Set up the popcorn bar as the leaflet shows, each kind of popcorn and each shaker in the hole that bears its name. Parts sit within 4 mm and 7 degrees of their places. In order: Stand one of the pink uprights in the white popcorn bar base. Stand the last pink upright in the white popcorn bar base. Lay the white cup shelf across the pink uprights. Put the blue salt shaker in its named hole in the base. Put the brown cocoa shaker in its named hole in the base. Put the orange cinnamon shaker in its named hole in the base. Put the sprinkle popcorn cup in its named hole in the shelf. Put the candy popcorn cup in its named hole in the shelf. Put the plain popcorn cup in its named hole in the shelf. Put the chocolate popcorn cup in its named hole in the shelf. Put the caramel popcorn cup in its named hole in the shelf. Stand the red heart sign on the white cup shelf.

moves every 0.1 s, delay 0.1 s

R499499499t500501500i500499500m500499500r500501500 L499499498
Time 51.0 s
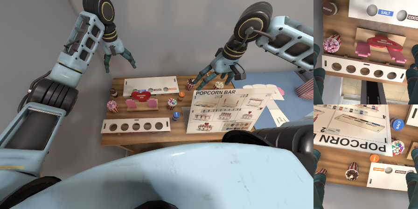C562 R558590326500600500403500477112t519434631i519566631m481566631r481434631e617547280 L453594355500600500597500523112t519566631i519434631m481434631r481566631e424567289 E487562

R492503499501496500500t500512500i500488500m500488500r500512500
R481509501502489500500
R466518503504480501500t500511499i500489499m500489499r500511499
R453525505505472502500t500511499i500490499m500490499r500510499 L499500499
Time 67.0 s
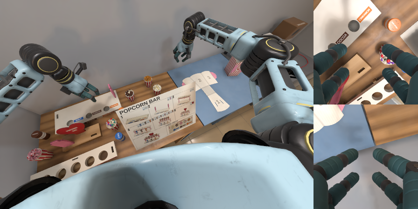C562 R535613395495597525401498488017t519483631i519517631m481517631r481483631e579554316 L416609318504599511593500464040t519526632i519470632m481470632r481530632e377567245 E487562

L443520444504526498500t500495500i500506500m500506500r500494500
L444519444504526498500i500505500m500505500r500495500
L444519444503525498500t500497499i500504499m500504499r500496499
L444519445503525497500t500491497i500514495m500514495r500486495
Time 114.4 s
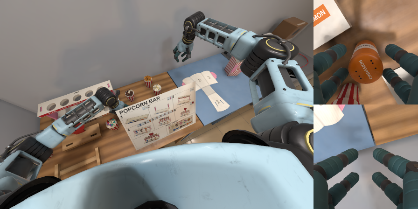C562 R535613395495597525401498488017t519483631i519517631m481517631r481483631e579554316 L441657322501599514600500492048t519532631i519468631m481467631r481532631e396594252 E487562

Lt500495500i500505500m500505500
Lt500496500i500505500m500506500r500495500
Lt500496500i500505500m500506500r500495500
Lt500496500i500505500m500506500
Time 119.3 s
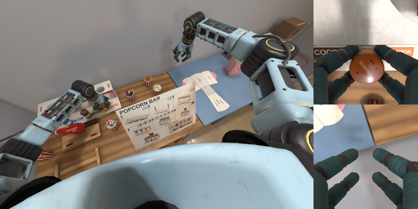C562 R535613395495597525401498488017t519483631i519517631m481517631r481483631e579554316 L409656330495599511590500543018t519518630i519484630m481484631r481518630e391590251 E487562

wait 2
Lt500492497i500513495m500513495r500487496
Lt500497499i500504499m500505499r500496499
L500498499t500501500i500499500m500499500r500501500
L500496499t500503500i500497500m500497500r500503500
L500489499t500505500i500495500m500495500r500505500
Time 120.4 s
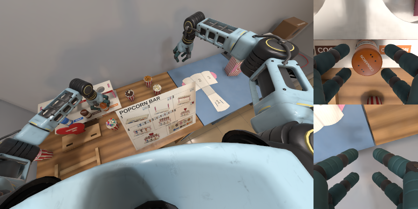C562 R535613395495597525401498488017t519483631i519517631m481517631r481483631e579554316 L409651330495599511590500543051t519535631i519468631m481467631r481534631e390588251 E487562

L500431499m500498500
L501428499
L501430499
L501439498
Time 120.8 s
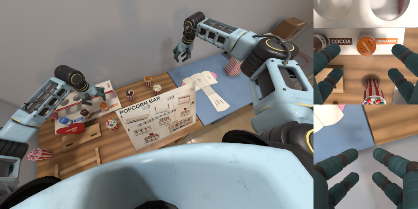C562 R535613395495597525401498488017t519483631i519517631m481517631r481483631e579554316 L409631330495599512590500543064t519540631i519460631m481460631r481540631e386583252 E487562

L500451498e497484510
L500468498
hold
hold
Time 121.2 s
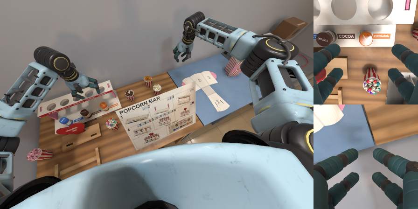C562 R535613395495597525401498488017t519483631i519517631m481517631r481483631e579554316 L410615330495599512590500543064t519540631i519460631m481460631r481540631e385578254 E487562

hold
hold
hold
L497500498500502501500
L488503495499507502500e494492496
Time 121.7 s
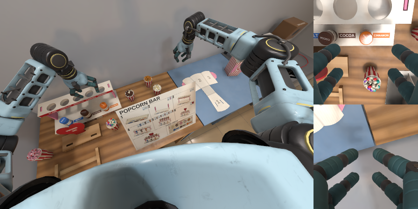C562 R535613395495597525401498488017t519483631i519517631m481517631r481483631e579554316 L410613330495599511590500543064t519540631i519460631m481460631r481540631e385577255 E487562

L474507489497514504500e487485488
L457511481495521505500e480475479
L439515470493527505500e475467467
L423517457491531504500e473460454
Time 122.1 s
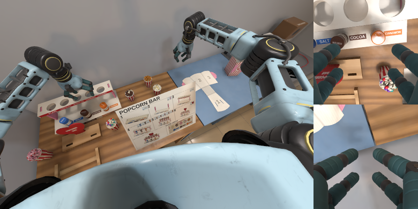C562 R535613395495597525401498488017t519483631i519517631m481517631r481483631e579554316 L401615327492599509596505528064t519540631i519460631m481460631r481540631e381573251 E487562

L410519442491532501500e475456443
L402519426492531498500e480456432
L402518412495528495500e488460423
L409518401500524493500e498466420
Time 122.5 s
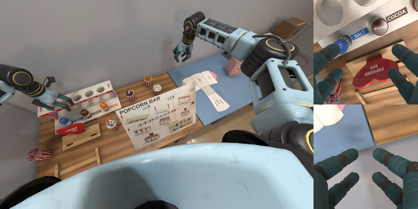C562 R535613395495597525401498488017t519483631i519517631m481517631r481483631e579554316 L373622308493600502599507492064t519540631i519460631m481460631r481540631e373559234 E487562

L421518395504519492500
L437518397508515493500
L453518405510511495500e518484434
L468516419510508497500e520501442
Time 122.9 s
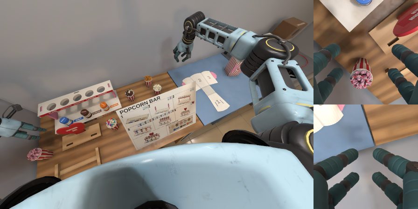C562 R536613396495597525401498488017t519483631i519517631m481517631r481483631e579554317 L349628277503600507596499472064t519540631i519460631m481460631r481540631e374548209 E487562

L481515438508505498500e519508455
L492512460506503498500e513509472
L498507479
L500502491
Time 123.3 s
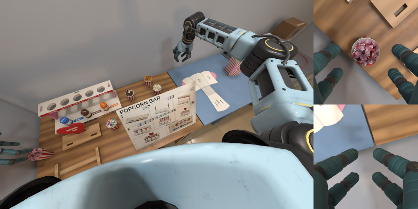C562 R535613396495597525401498488017t519483631i519517631m481517631r481483631e579554317 L342633258506599516594500466064t519540631i519460631m481460631r481540631e380548193 E487562

L501500497
hold
hold
L501512499
L501526499499500501500
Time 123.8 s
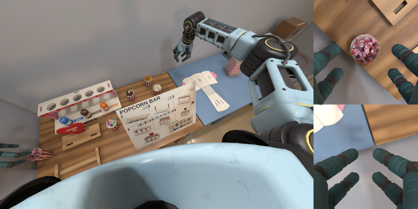C562 R535613396495597525401498488017t519483631i519517631m481517631r481483631e579554317 L341633257506598517594500466064t519540631i519460631m481460631r481540631e381549191 E487562

L500540500
L500547499
L500545499
L501538498
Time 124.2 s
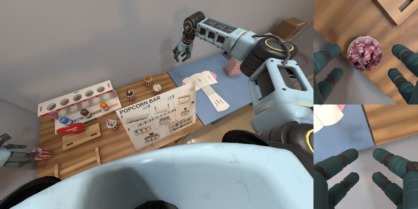C562 R535613396495597525401498488017t519483631i519517631m481517631r481483631e579554317 L341644257506599516594500466064t519540631i519460631m481460631r481540631e378550196 E487562

L501525498
hold
hold
hold
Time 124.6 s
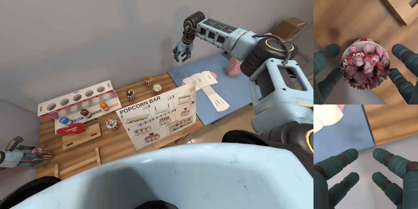C562 R535613396495597525401498488017t519483631i519517631m481517631r481483631e579554316 L341654256506599516594500466064t519540631i519460631m481460631r481540631e376552201 E487562

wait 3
L502499500
hold
L502499500
hold
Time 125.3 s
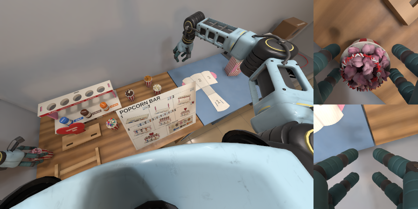C562 R535613396495597525401498488017t519483631i519517631m481517631r481483631e579554317 L341654256506599516594500466064t519540631i519460631m481460631r481540631e376552201 E487562

L501499500
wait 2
Lt500494500i500505500m500505500r500495500
hold
Lt500494500i500505500m500505500r500495500
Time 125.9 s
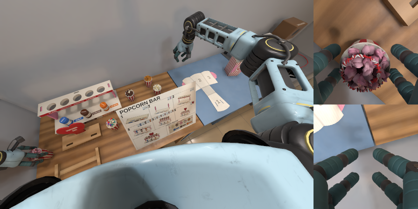C562 R535613396495597525401498488017t519483631i519517631m481517631r481483631e579554317 L341654257506599516594500466059t519537631i519462631m481462631r481538631e376552201 E487562

Lt500495500i500505500m500505500r500495500
Lt500495500i500505500m500505500r500495500
Lt500495500i500505500m500505500r500495500
Lt500496500i500505500m500505500r500495500
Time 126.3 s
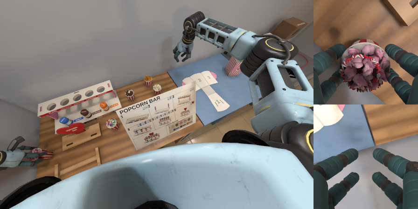C562 R535613396495597525401498488017t519483631i519517631m481517631r481483631e579554317 L341654257506599516594500466048t519531631i519467631m481467631r481532631e376552201 E487562

Lt500501500i500501500m500500501r500495500
Lt500499500i500502500m500501500r500499500
Lt500496500i500507499m500507499r500494499
Lt500492499i500513498m500513498r500489498
Lt500491498i500515497m500514497r500486497
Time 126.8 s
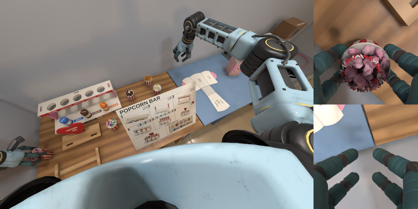C562 R535613396495597525401498488017t519483631i519517631m481517631r481483631e579554317 L341654257506599516594500466044t519530631i519469631m481469631r481530631e376552201 E487562

L502494500
L504486501500501500500
L508475505500503500500
L515465512500505500500
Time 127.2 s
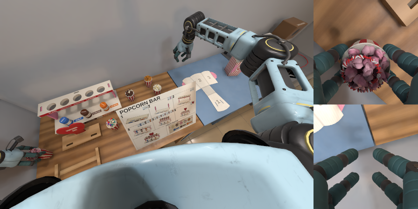C562 R535613396495597525401498488017t519483631i519517631m481517631r481483631e579554317 L342651257506599516594500465042t519529631i519470631m481470631r481529631e377551200 E487562

L520458524500507500500
L525455538500509500500
L527457550500510500500
L528462559500511500500
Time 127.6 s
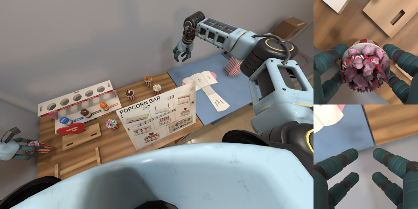C562 R535613396495597525401498488017t519483631i519517631m481517631r481483631e579554317 L348639266507599515591500458042t519529631i519470631m481470631r481529631e378549198 E487562

L528466564500512500500
L529468567500512500500
L528468568500512500500
L529468568500511500500
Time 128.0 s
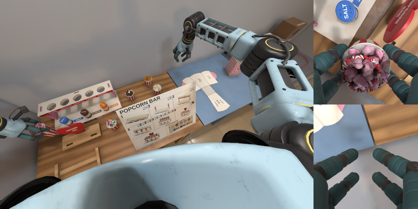C562 R535613396495597525401498488017t519483631i519517631m481517631r481483631e579554316 L356629286508599514585500447042t519529631i519470631m481470631r481529631e374550207 E487562

L529468568500511500500
L529468568500512500500e497500561
L529469568500512501500e502496564
L528469568500512501500
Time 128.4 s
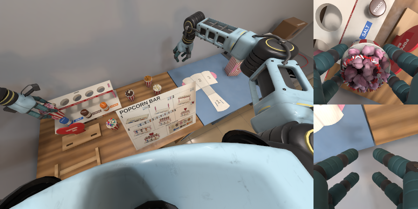C562 R535613395495597525401498488017t519483631i519517631m481517631r481483631e579554316 L365619308511599512577499437042t519529631i519470631m481470631r481529631e372552224 E487562

L527475565500511501500
L526485561501510501500
L522500549501509501500
L515516533501507500500
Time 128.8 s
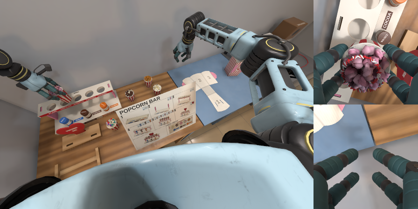C562 R535613395495597525401498488017t519483631i519517631m481517631r481483631e579554316 L373612329511599510569499428042t519529630i519470631m481470631r481529631e375551244 E487562

L508522517501505500500
L503518506
L501509500
hold
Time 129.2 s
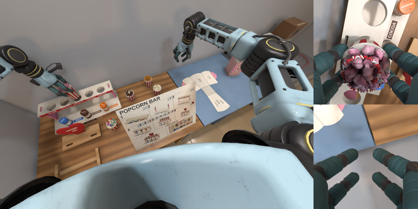C562 R535613395495597525401498488017t519483631i519517631m481517631r481483631e579554316 L375618335512599509565499424042t519529630i519470631m481470631r481529631e378553253 E487562

hold
hold
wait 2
L500499498
hold
